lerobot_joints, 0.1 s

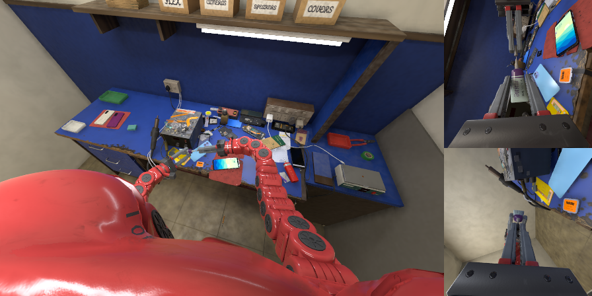R joints -7 16 -5 11 67 -29 -163, 555 252 171, -19 94 -27, -22 -31 -92, 6. L joints 49 0 12 25 102 -23 38, 535 325 150, 91 -38 -15, -29 -34 -90, 32. Torso joints 706. Camera 154 22 804, 57 16 -81, 28 -96 0
{"right_j1.pos": -6.9, "right_j2.pos": 15.5, "right_j3.pos": -5.0, "right_j4.pos": 10.7, "right_j5.pos": 67.4, "right_j6.pos": -29.1, "right_j7.pos": -163.3, "right_grip.pos": 8, "left_j1.pos": 48.9, "left_j2.pos": -0.1, "left_j3.pos": 12.5, "left_j4.pos": 25.2, "left_j5.pos": 102.3, "left_j6.pos": -23.0, "left_j7.pos": 38.4, "left_grip.pos": 39, "t1.pos": 706.4}

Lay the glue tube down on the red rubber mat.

{"right_j1.pos": -6.1, "right_j2.pos": 15.1, "right_j3.pos": -4.4, "right_j4.pos": 11.6, "right_j5.pos": 67.5, "right_j6.pos": -29.9, "right_j7.pos": -161.7, "right_grip.pos": 0, "left_j1.pos": 49.4, "left_j2.pos": 0.2, "left_j3.pos": 12.5, "left_j4.pos": 24.8, "left_j5.pos": 102.5, "left_j6.pos": -23.4, "left_j7.pos": 38.0, "left_grip.pos": 38, "t1.pos": 706.4}
